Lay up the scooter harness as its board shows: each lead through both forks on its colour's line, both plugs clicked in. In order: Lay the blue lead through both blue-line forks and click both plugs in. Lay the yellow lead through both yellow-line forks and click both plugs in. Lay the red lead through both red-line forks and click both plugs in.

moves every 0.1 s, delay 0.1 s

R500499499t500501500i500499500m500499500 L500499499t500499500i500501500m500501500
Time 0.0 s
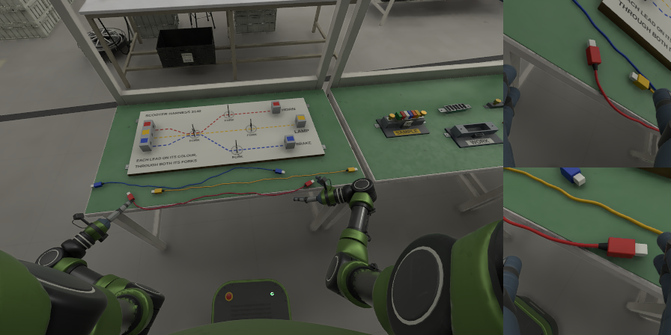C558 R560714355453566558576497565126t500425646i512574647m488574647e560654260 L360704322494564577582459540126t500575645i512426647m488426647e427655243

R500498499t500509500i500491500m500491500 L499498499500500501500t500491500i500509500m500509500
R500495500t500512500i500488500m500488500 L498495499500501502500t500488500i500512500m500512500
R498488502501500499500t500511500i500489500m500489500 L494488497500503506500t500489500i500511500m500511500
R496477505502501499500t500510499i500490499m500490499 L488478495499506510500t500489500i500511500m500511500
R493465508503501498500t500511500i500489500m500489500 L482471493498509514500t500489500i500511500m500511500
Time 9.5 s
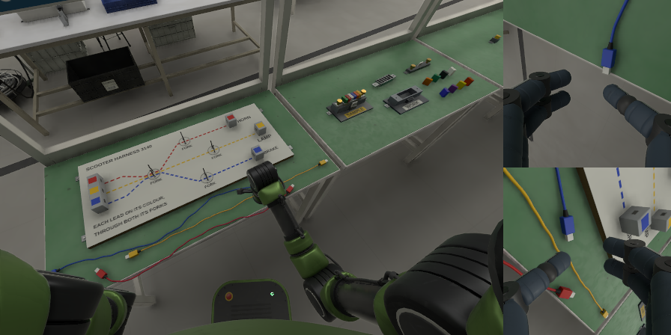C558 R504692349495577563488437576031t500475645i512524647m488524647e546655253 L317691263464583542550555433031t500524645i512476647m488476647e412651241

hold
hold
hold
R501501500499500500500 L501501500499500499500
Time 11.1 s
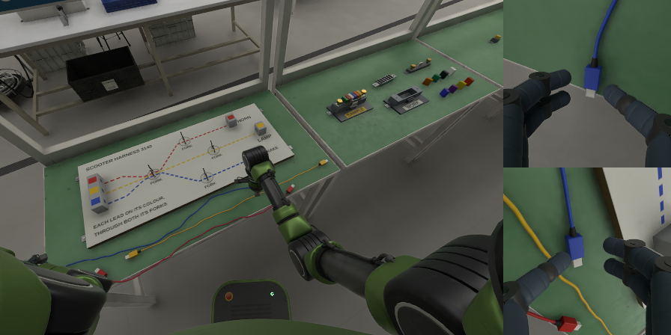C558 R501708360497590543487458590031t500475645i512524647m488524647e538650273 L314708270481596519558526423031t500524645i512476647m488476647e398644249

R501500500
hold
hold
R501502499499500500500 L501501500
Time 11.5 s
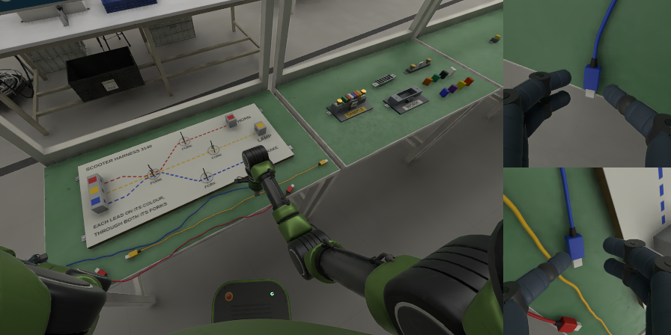C558 R501708360497591542487458590031t500475645i512524647m488524647e537650274 L314708270481596518558526423031t500524645i512476647m488476647e397644250

R501504500497500500500 L500504500499500499500
R500511502492501499500 L500511501497500497500
R500518504488501499500 L498517502494500495500
R499522504484501499500 L498522504493500494500
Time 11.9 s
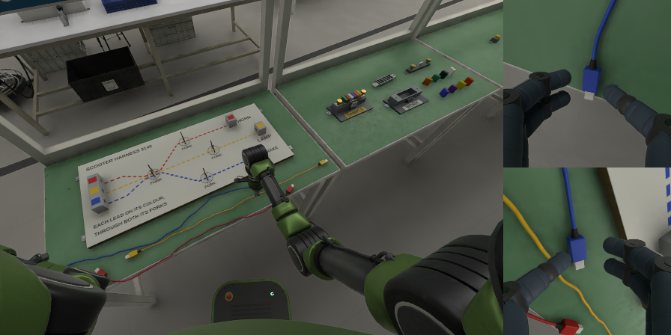C558 R500711361498592538487462592031t500475645i512524647m488524647e536649276 L314710270483597517559524423031t500524645i512476647m488476647e396643251

R499523504482501498500 L498523504493500494500
R500519503482500498500 L500520502494499496500
R501515502485500498500 L501515500495500497500
R502509500489500498500 L502509499
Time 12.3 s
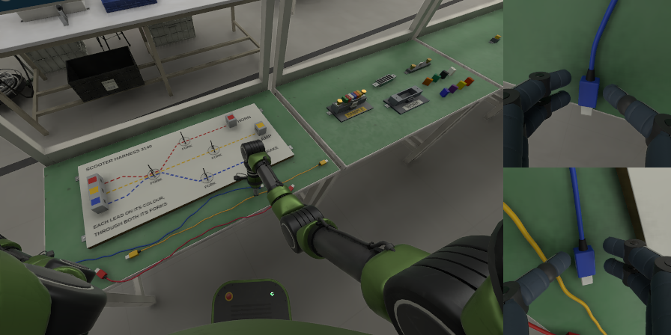C558 R500718361500598520487480597031t500475645i512524647m488524647e532642288 L313718271489599509560514422031t500524645i512476647m488476647e389638254

R502505499493500499500 L501505499498500499500
R501502498496500499500
L501500499
hold
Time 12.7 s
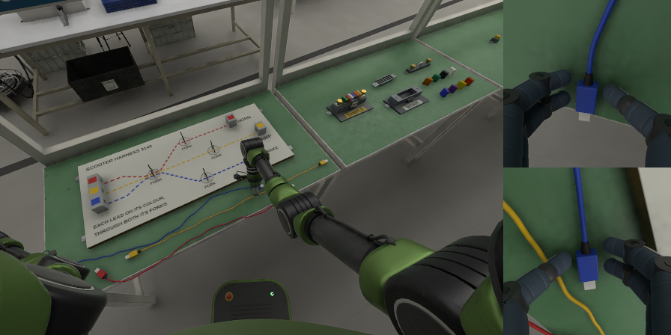C558 R500720362502599512487488599030t500476645i512524647m488524647e529636296 L313720271490599507561512421031t500524645i512476647m488476647e386636255

hold
Rt500498501 Lt500501501
hold
Rt500502501i500496500m500496500 Lt500497501i500504500m500504500
Rt500504501i500495500m500495500 Lt500495500i500505500m500505500
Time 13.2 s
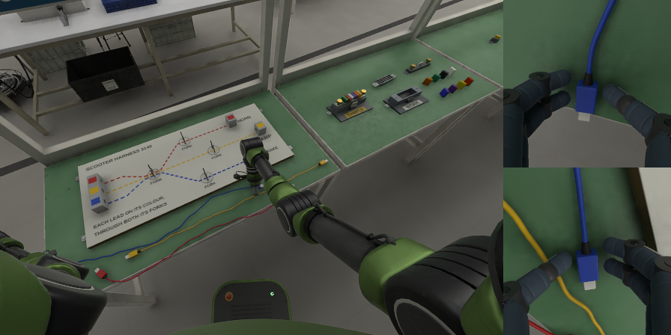C558 R500720362502599511487489599030t500476645i512524647m488524647e529636297 L313720271490599507561511421030t500524645i512476647m488476647e386636256

R501501499t500504500i500495500m500495500 Lt500495500i500505500m500505500
Rt500505500i500495500m500495500 Lt500494500i500505500m500505500
Rt500505500i500495500m500495500 Lt500495500i500505500m500505500
Rt500505500i500495500m500495500 L501500500t500495500i500505500m500505500
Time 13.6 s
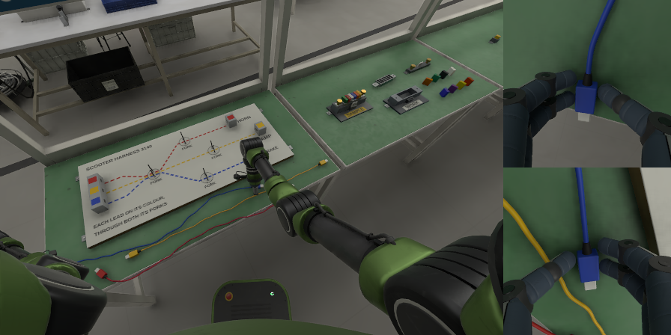C558 R500720362502599511487489599020t500481645i512518647m488518647e529636297 L313720271490599507561511421019t500518646i512482647m488482647e386636256

Rt500502500i500495500m500498500 Lt500500499i500505500m500501500
Rt500499500i500495500m500500499 Lt500501500i500505500
Ri500495500 Li500506500
Ri500495500
